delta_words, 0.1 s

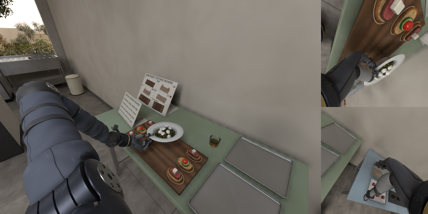R 514 307 -9, 0 100 0, 78 0 63, 96, tips 15 -12 123, 21 106 124, 4 106 125, -13 107 122, -28 104 102. L -48 509 536, 89 -12 45, -11 -99 -5, 0, tips 16 -40 124, 19 -55 125, 7 -55 125, -11 -43 56, -22 -42 51. Base. Camera 620, 0 51 86, 100 0 0

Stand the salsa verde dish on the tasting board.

R near 1t500500500 L left 28 down 10 near 18 tipaway 1 cw 5 tipright 1t501465480i501519491m497518489r500500500l501501501 B500500500
